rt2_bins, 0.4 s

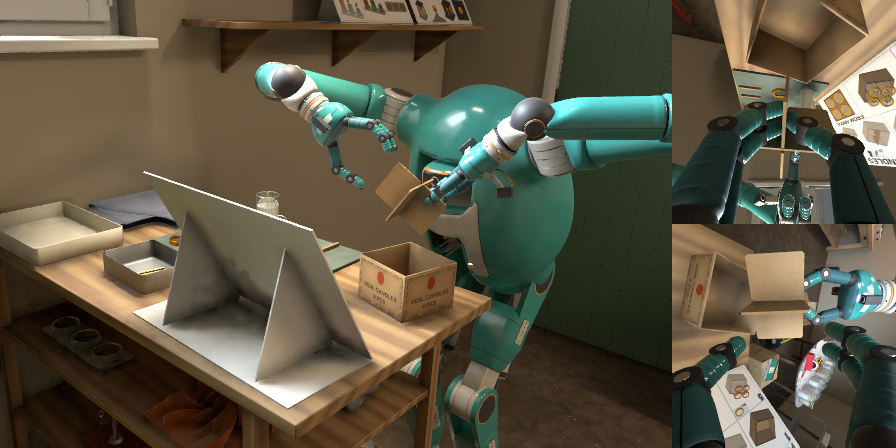R 449 69 272, -29 76 -58, -26 52 81, 77, tips 0 -47 146, 12 47 147, -12 47 147. L 383 171 217, 24 -65 -72, 94 34 0, 0, tips 0 8 145, 12 -6 146, -12 -6 146. Base. Camera 1279 912 546, -63 -71 -32, -76 65 4

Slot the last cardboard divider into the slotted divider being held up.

0 137 82 120 116 97 182 106 128 128 128 128 126 128 128 126 128 132 131 126 148 133 114 255 128 128 128 128 128 128 128 128 128 128 128 128
